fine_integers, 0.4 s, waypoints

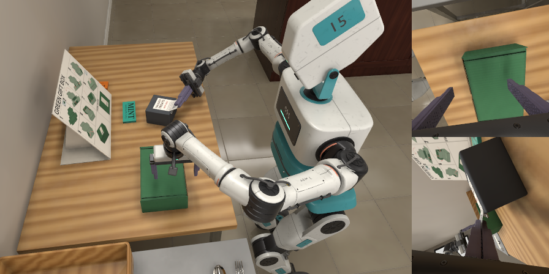R 482 -347 93, 52 84 -13, -50 18 -85, 1. L 522 61 126, 0 -24 -97, 100 -1 0, 124. Base. Camera 552 771 1018, -12 -69 -71, -99 14 4
48249,-34736,9294,-14477,8928,-62,76,52220,6134,12637,21039,20839,-2558,12428,0,0,0

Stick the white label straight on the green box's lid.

48253,-34980,9780,-14515,9050,27,7,52838,5923,12858,20972,20724,-2375,8428,4,16,0
